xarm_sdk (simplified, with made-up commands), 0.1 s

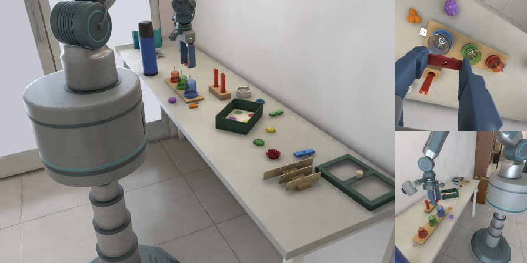R 441 427 160, -2 8 -100, -22 97 9, 56. Base. Camera 35 -1042 685, 25 82 -51, 95 -32 -4
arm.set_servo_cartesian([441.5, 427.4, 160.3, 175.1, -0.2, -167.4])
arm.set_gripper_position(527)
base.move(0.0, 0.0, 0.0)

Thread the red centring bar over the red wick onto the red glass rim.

arm.set_servo_cartesian([436.7, 489.4, 165.6, 174.8, 0.1, -170.4])
arm.set_gripper_position(471)
base.move(0.0, -0.1, 0.0)
